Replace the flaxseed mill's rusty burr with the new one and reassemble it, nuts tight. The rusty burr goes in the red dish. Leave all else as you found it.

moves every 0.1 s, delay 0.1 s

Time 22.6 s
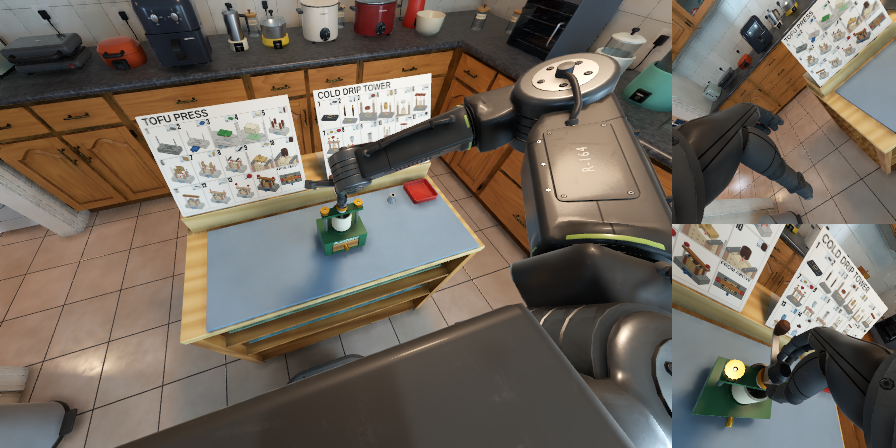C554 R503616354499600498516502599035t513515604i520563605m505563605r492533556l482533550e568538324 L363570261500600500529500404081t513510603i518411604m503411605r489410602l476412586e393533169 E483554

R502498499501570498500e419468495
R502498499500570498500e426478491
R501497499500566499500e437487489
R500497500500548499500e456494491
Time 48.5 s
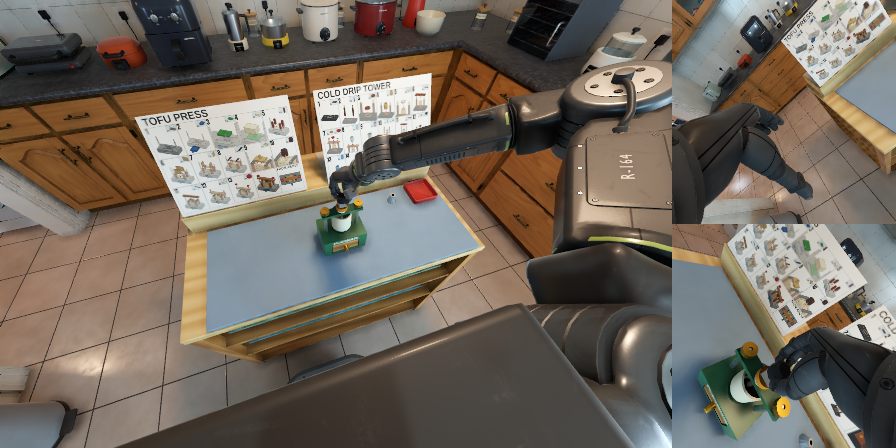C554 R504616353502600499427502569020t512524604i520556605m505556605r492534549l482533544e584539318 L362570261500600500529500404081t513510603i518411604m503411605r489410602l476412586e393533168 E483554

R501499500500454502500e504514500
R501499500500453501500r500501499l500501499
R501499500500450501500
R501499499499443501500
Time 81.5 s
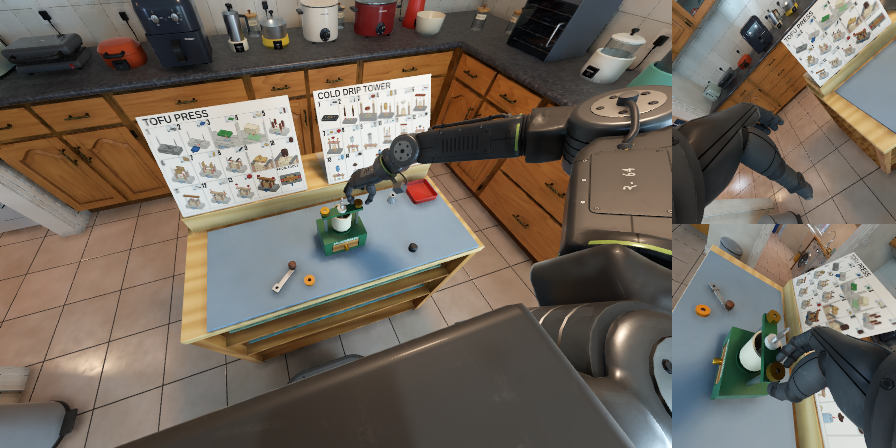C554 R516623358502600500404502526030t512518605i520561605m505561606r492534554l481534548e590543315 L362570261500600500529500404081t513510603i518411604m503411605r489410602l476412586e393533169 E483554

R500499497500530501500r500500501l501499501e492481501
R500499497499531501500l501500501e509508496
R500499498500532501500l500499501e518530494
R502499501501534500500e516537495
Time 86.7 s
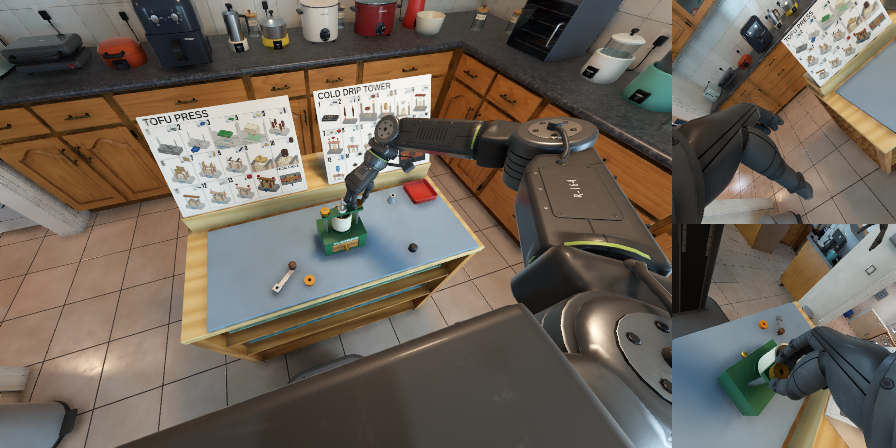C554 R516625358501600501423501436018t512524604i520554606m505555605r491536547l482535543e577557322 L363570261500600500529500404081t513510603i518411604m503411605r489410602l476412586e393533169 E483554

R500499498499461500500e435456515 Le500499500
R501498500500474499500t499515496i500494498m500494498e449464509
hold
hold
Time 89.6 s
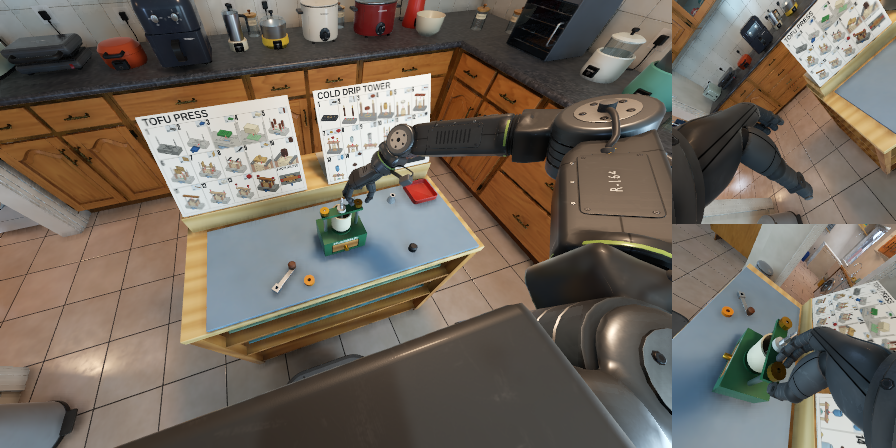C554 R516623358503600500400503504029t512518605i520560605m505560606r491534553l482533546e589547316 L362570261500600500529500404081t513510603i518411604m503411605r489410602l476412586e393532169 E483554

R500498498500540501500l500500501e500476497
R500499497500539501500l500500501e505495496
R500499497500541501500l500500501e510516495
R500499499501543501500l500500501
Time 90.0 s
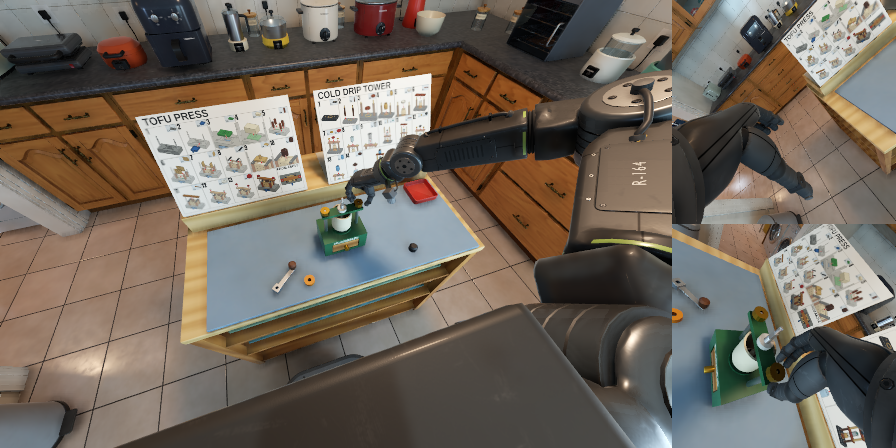C554 R516623357502600499414502551029t512518605i520560605m505560606r491534555l482533548e591540314 L362570261500600500529500404081t513510603i518411604m503411605r489410602l476412586e394532169 E483554

R501498502502551501500l500500501
R501498502502559500500l500500501
R500499502502566500500e471513519
R500499501502569500500l501500501e458503525 Le500499500
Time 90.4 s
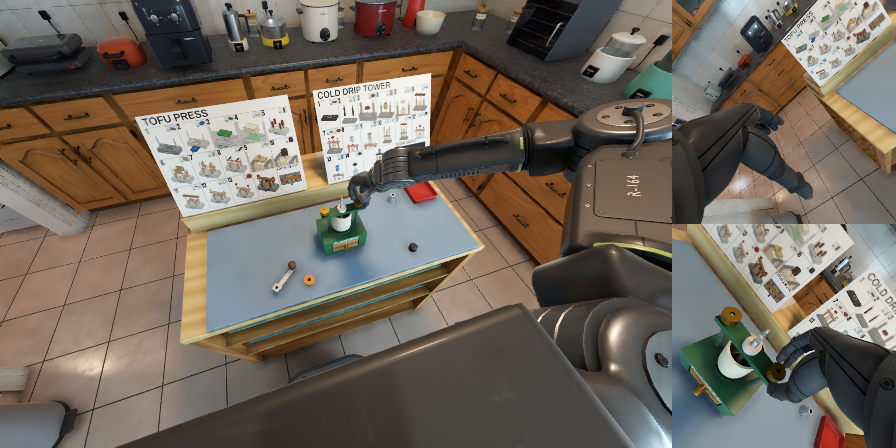C554 R516623357501600498454502589030t512518605i520560605m505561606r491534555l482533549e592548314 L362569261500600500529500404081t513510603i518411604m503411605r489410602l476412586e393532169 E483554

R500499500501570500500e443487528
R500500499501570499500e429468527
R501499499500570498500e417454522
R502499500501570497500e413454514
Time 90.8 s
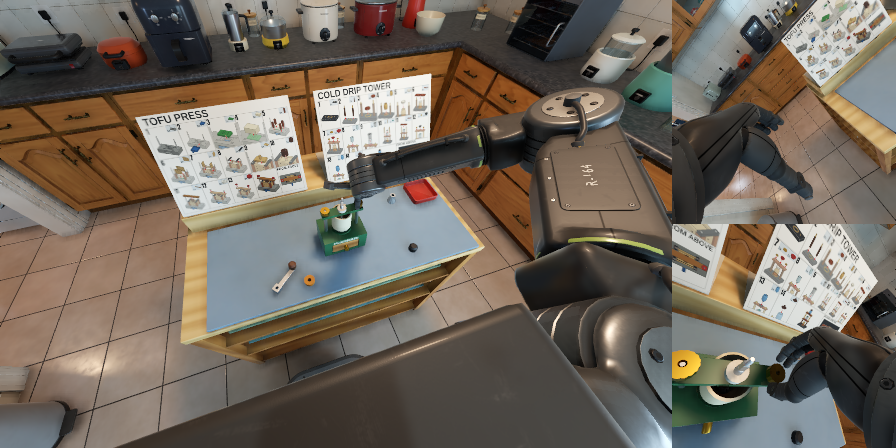C554 R516623357498600499531502595030t512518605i520560605m505561606r491534555l482533550e576546322 L362570261500600500529500404081t513510603i518411604m503411605r489410602l476412586e393532169 E483554

R502499500501570497500e418464506
R502501500501569498500e427479501
R501501500500552499500e448491499
R500500500500531499500
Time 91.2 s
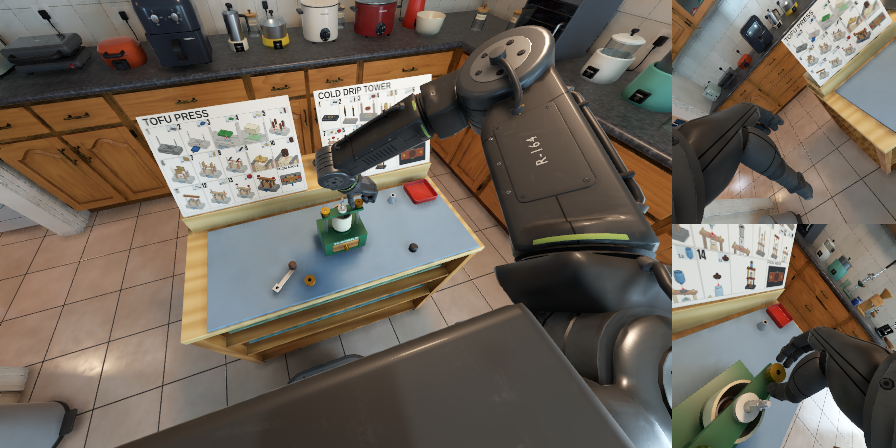C554 R516624357500600500590500544030t512518605i520560605m505561606r491534555l482533550e551534326 L363570261500600500529500404081t513510603i518411604m503411605r489410602l476412586e394532169 E483554

hold
hold
hold
hold
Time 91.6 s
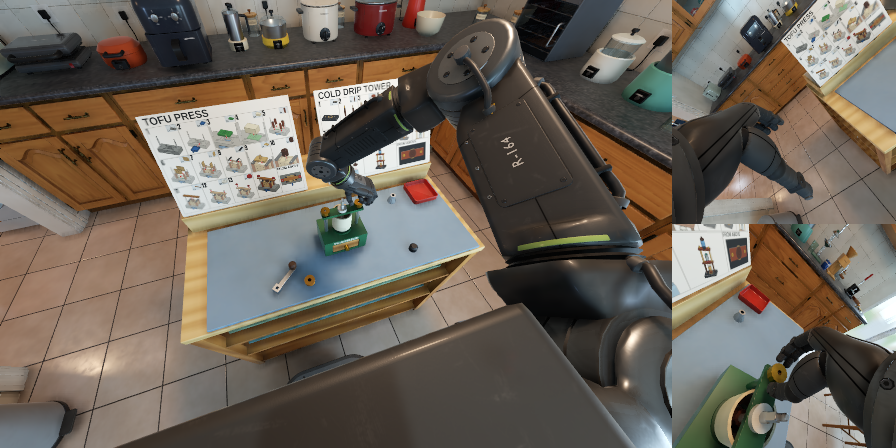C554 R516624357501600500598499518030t512518605i520560605m505561606r491534555l482533550e543533326 L363570261500600500529500404081t513510603i518411604m503411605r489410602l476412586e394532168 E483554

hold
hold
R502501500
hold
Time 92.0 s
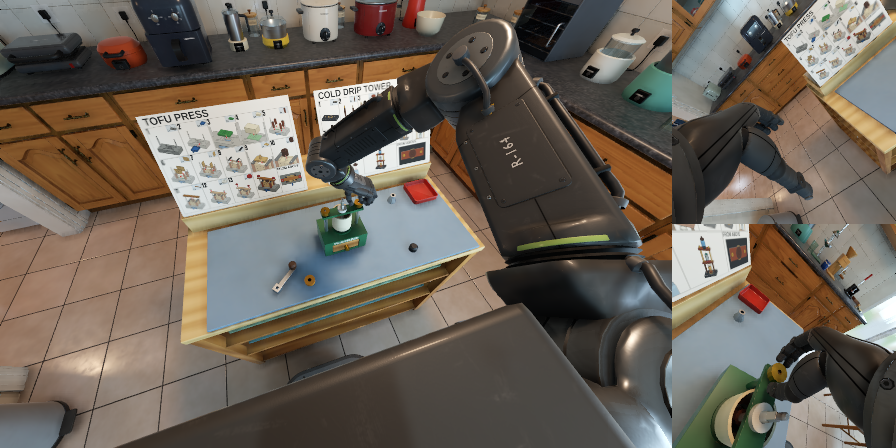C554 R516624357501600500598499518030t512518605i520560605m505561606r491534555l482533550e543533326 L363570261500600500529500404081t513510603i518411604m503411605r489410602l476412586e394532169 E483554

hold
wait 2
Rt500505500i500495500m500494500e497497499
R500499498500499501500
Rt500505500i500494500m500494500e493494498
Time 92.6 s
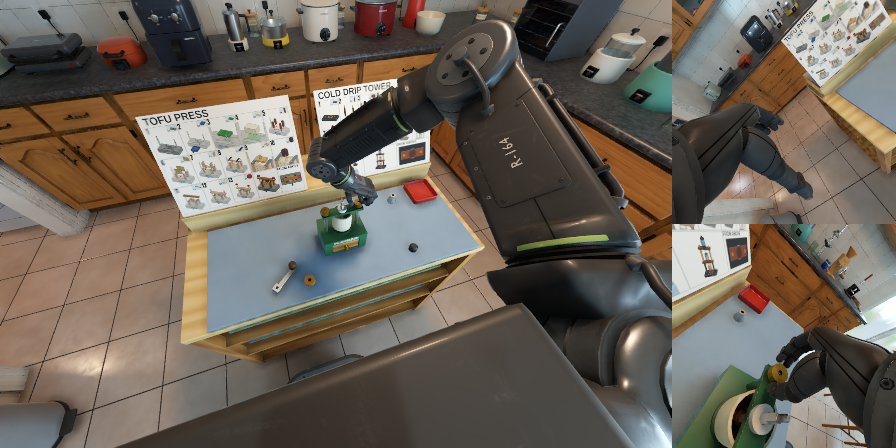C554 R516624358501600500598499518028t512519605i520559605m505559606r491534555l482533550e543533326 L363570261500600500529500404081t513510603i518411604m503411605r489410602l476412586e394532169 E483554

R501499499500498500500t500505500i500494500m500494500
R501500499500498500500t500501499i500498499m500498499
R501499499500497500500t500506498i499496498m500497498
R501500499500493500500t501512497i499494498m500495497r500500497l500500498e498496499
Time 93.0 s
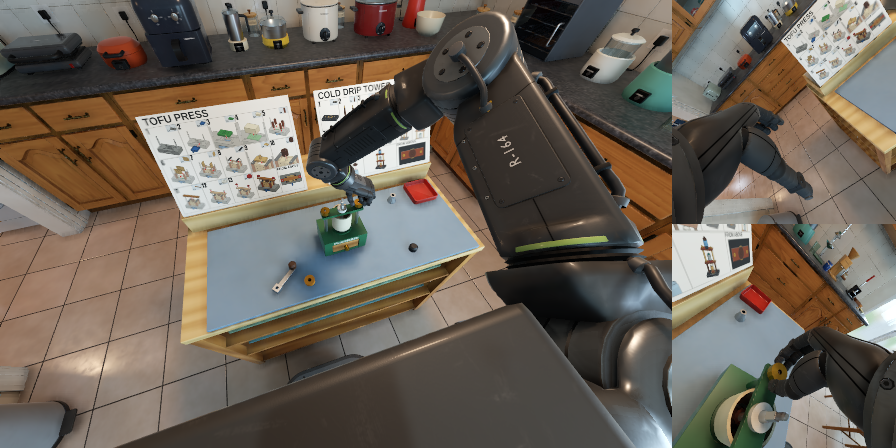C554 R516624357500600500598500520020t513522605i520555606m505554606r491534555l482533550e542531325 L363570261500600500529500404081t513510603i518411604m503411605r489410602l476412586e394532169 E483554

R501499500500485500500t501515496i499492498m500493497
R501499500500467500500
R501499500500450500500t501514496i499491498m500493498r500500498l501500498e521486497
R501499499500437500500r500500498e540492498
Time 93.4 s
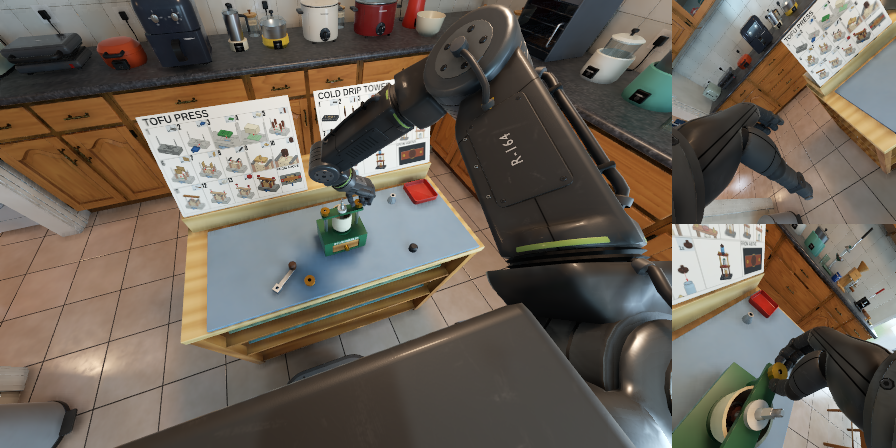C554 R516625357501600500593499536018t513523604i520555605m505554605r491534553l482533548e542529325 L363570261500600500529500404081t513510603i518411604m503411605r489410602l476412586e394532169 E483554

R501500499499432501500m500493497r500500498l501500498e562506499
R500500499499431501500t502515496r500500498l500500498e579521497
R500500499499431501500e588533491
R500499498500430501500r500500498l500500498e588540483
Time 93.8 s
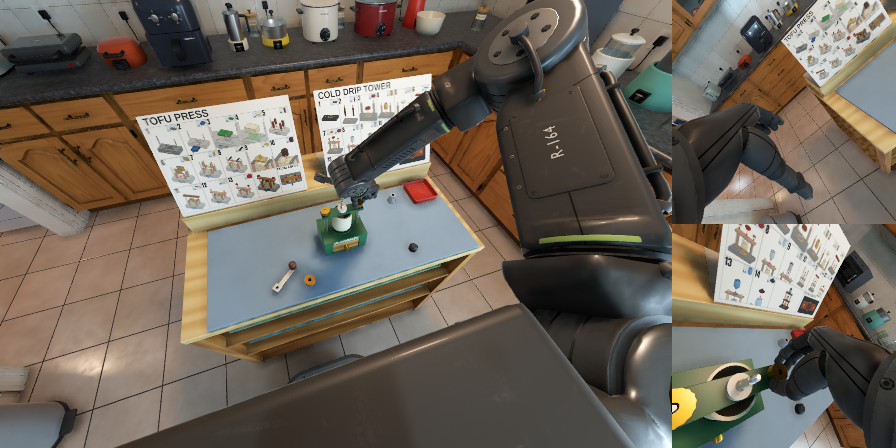C554 R516624358501600499544501590018t512524604i520555606m505554605r492534551l483533546e559529324 L363570261500600500529500404081t513510603i518411604m503411605r489410602l476412586e394532169 E483554

R501499498501430501500e580541476
R501499498501431501500e565535474
R502500498500434501500t503514496r500501499l500501499e547525477
R501499498500441502500
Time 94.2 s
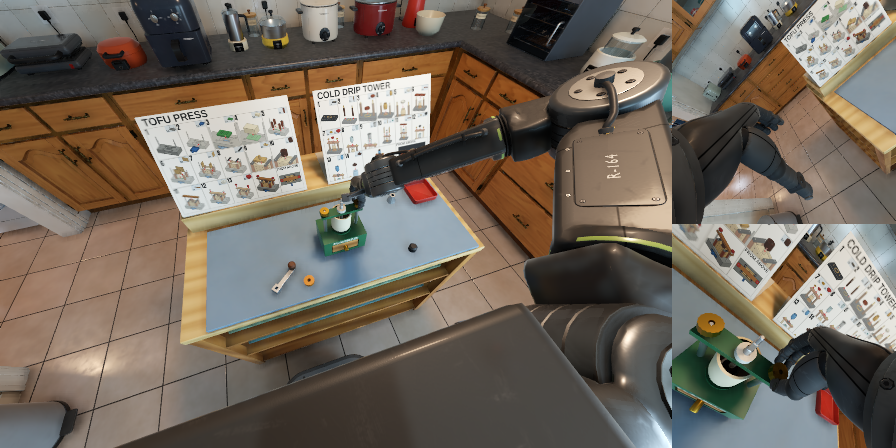C554 R515624357502600499466502594018t512524604i520555606m505554605r492534549l482533544e585541317 L362570261500600500529500404081t513510603i518411604m503411605r489410602l476412586e393532168 E483554

R501499499500450502500e506493495
R501499499500458502500e499496500
R501499500500460501500t504513496i498491497m500491497r500501499l500501499e502515500
R500499500499457501500e507536499
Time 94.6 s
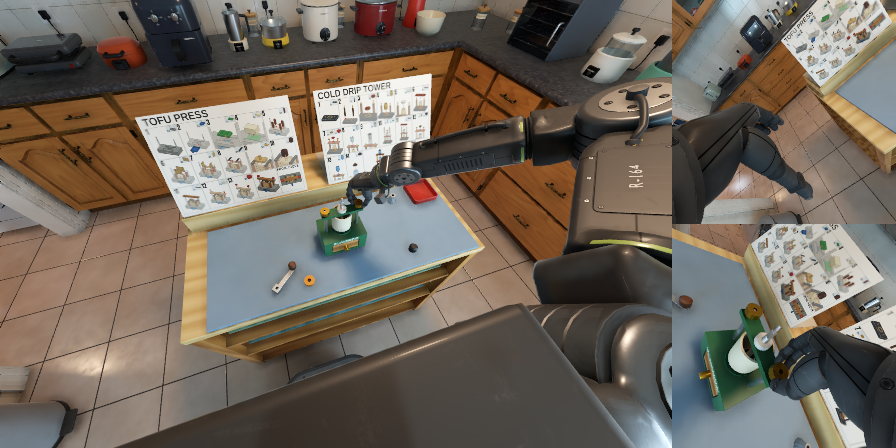C554 R516624357502600500417502555018t512524604i520555606m505555605r492535548l482534543e591542314 L363570261500600500529500404081t513510603i518411604m503411605r489410602l476412586e394532168 E483554

R501499499499452501500
R501499498499446502500
R501499498499439502500e474525515
R501499498499434502500
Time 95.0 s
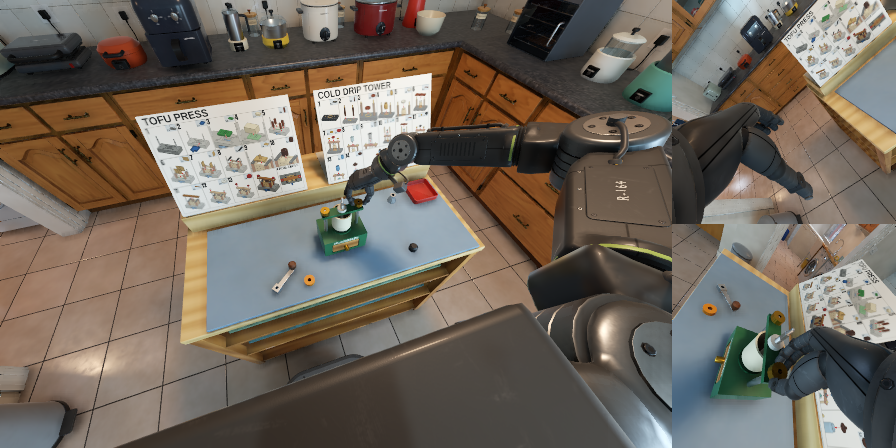C554 R516624358502600500400502506018t514524604i520555606m506554605r492535547l482535542e591552315 L363569261500600500529500404081t513510603i518411604m503411605r489410602l476412586e394532168 E483554

R501499498499431501500e449510525
R501499498499436501500e445502524
R500499497499445501500e446489521
R500500497499453500500e441469518 Le499502500
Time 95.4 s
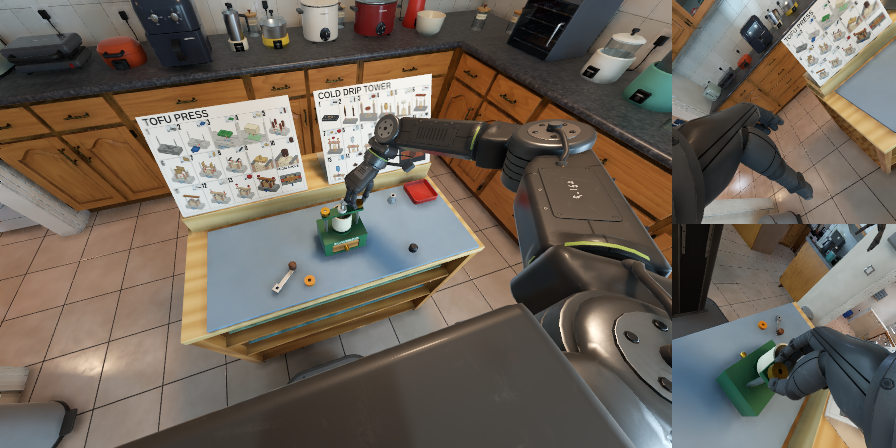C554 R516625357500600500423500436018t513524604i519555605m505554605r492535547l482535542e577557322 L363570261500600500529500404081t513510603i518411604m503411605r489410602l476412586e394532168 E483554

R501499498500461500500m499494498r500501499e436457514
R503498500501474499500e449463509
Rt501517496i500495499m500497499
Rt501518495i500494498
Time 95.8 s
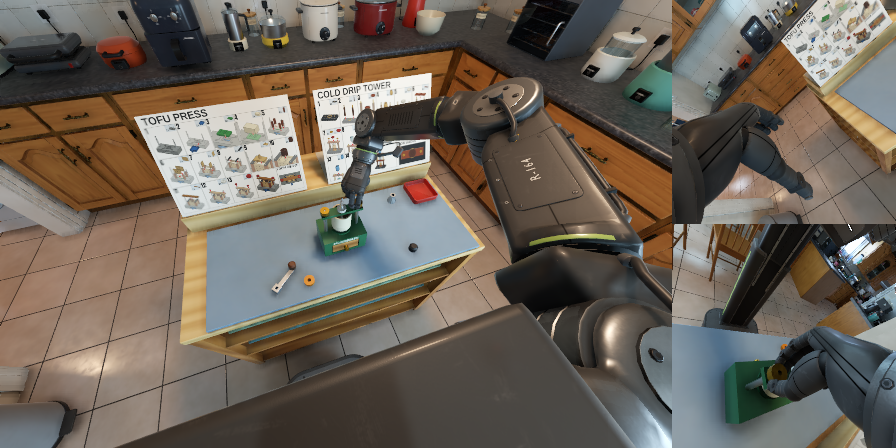C554 R515624357499600499462499407018t514522604i519553605m505551605r492536547l482535542e559546327 L363569261500600500529500404081t513510603i518411604m503411605r489410602l476412586e394532168 E483554

hold
Rt500515495i499492497
Rt501514496m500494498
Rt501507499i499496499m500497499
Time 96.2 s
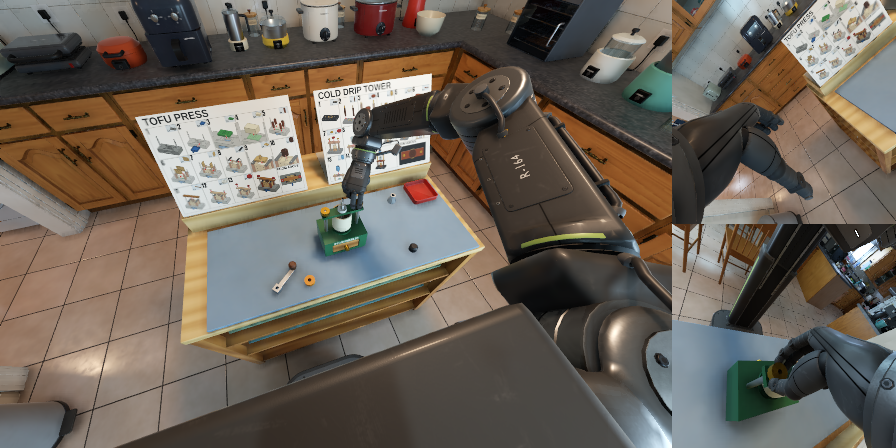C554 R516624357500600499465500406018t513524604i520555605m505553606r492536546l482535542e556545327 L363570261500600500529500404081t513510603i518411604m503411605r489410602l476412586e394532168 E483554

R503499499501501500500t501500500i500500501m500499500
R503498499500507500500t501499500i500501500m500501500e508501499
R503498499500514500500t501498500i500502500m500502500e519504497
R503497499500529500500t501498500i500502500m500502500e536507494
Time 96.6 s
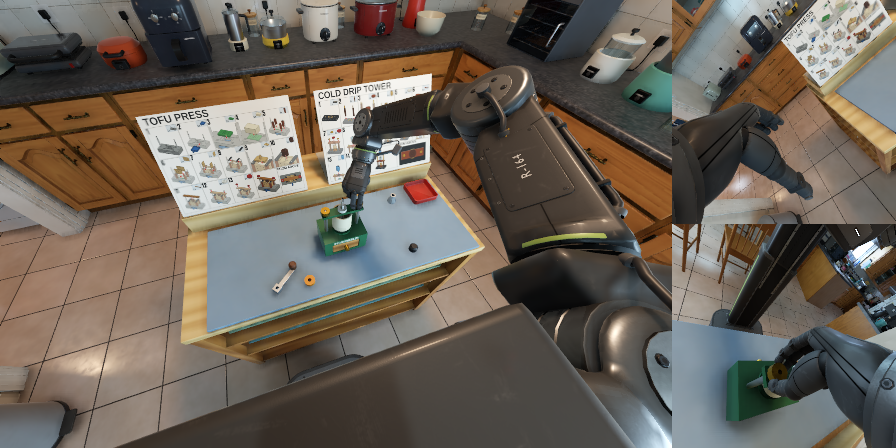C554 R516624357500600500464500407021t513522605i520556606m505554606r492536546l482535542e557544327 L363570261500600500529500404081t513510603i518411604m503411605r489410602l476412586e394532168 E483554

R503496499501546500500t500497500i500504500m500503500e554509489
R502495499501560500500t500496500i500504500m500506499r500499501l500500502e568513481
R502496499501567501500t499498500r500498505l500499503e570513475
R501496500501570501500m500503500r500499504l501498505e560506474
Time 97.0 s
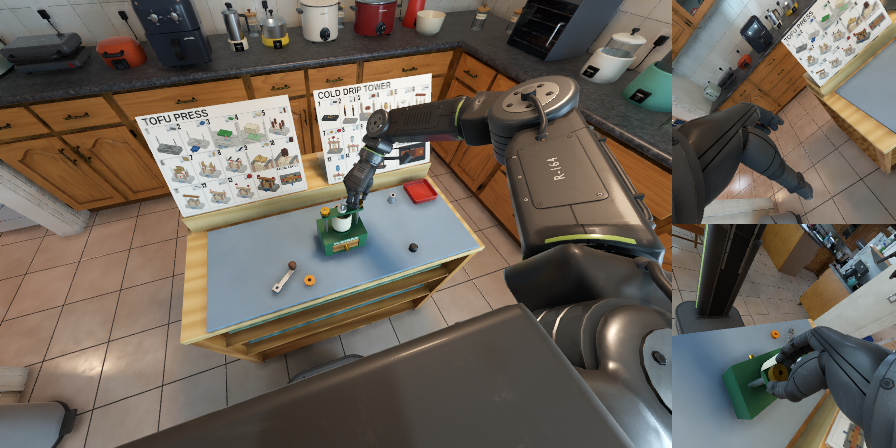C554 R516623357502600500427501431027t513519605i520559606m505558606r492536547l482535542e572547324 L363570261500600500529500404081t513510603i518411604m503411605r489410602l476412586e394532168 E483554

R501497500501570501500r500499506l500499503e548496475
R500497500501564502500m500499500l501498503e535489479
R499498499501554503500r500499504l500499502
R499498499501545503500l501499502e505475494
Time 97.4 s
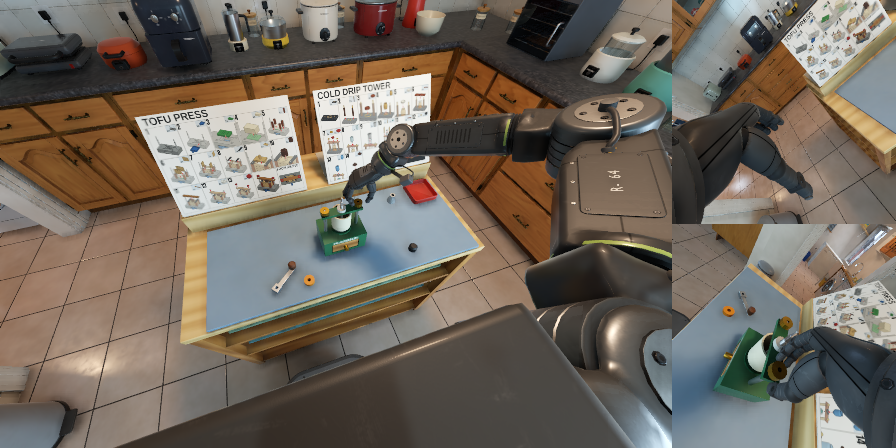C554 R516623358503600500400503503031t513518605i520561606m505561606r492534553l482533547e589547316 L362570261500600500529500404081t513510603i518411604m503411605r489410602l476412586e393532169 E483554

R499498498500539502500e498476498
R499499497500538501500l500500501e503492497
R499499497500539501500e510514495
R500498500501541500500
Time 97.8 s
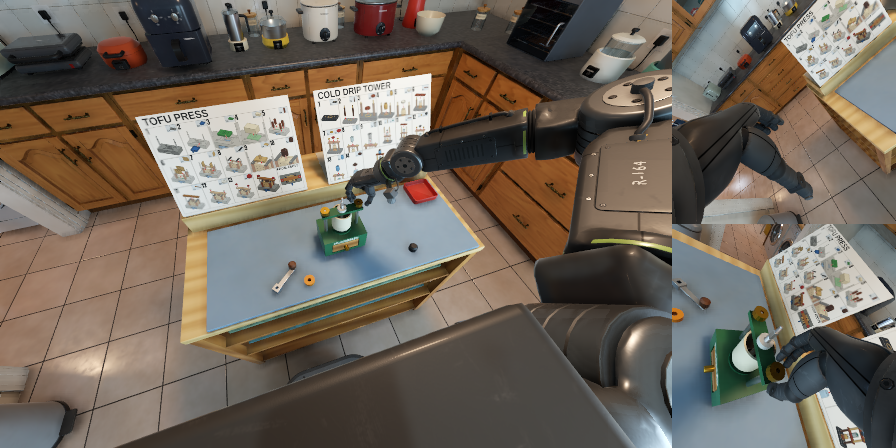C554 R516623357501600499414502550030t513518605i520561606m505560605r492534555l482532549e591540314 L362570261500600500529500404081t513510603i518411604m503411605r489410602l476412586e393532169 E483554

R501498502502548500500l500500501
R501498502502557500500
R500499501502565501500e477514516
R500499500502569501500e461505523
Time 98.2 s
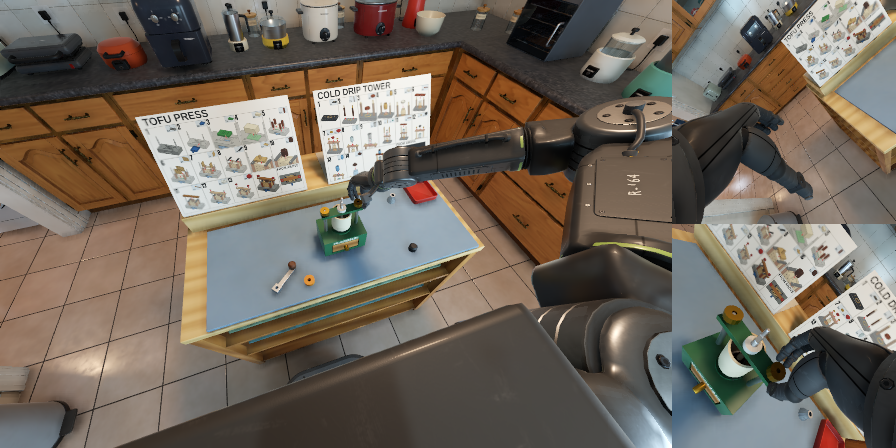C554 R516623357501600498451502587030t513518605i520561606m505560605r492534555l482532550e592547314 L362570261500600500529500404081t513510603i518411604m503411605r489410602l476412586e393532169 E483554

R499499500501570500500e445491528
R500500499501570499500e432474528 Le500500500
R500499499500570498500e420457523
R502499499501570497500e414454515
